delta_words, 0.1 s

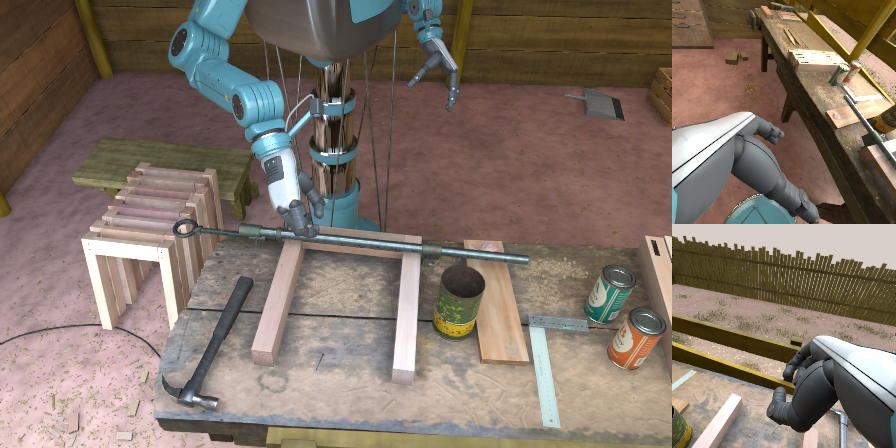R -29 607 632, 54 84 -9, -17 1 -99, 8, tips 18 30 106, 18 64 108, 6 43 74. L 240 701 1217, -41 66 -63, -89 -43 12, 96, tips 15 12 123, 21 -106 124, 4 -106 125. Camera 931, 0 69 72, 100 0 0

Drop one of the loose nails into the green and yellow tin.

R down 22 tipaway 0 close 1t500500501i500500499m500501499 L down 22
